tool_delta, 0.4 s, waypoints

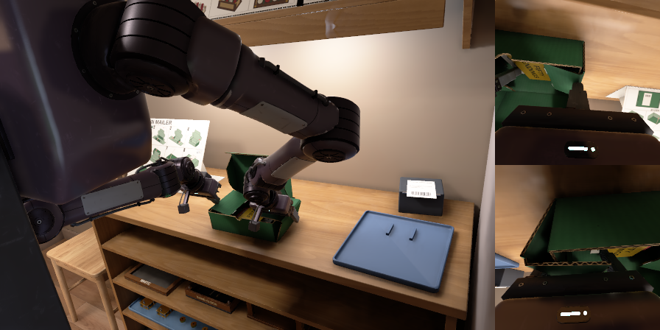R 44 530 935, 30 77 56, -88 0 47, 84. L -158 478 991, 31 75 58, -88 0 47, 0. Base. Camera 1368, -4 35 94, 99 12 0

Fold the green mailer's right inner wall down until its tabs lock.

R503512504500500500501 L506500505500502500500 B500500500
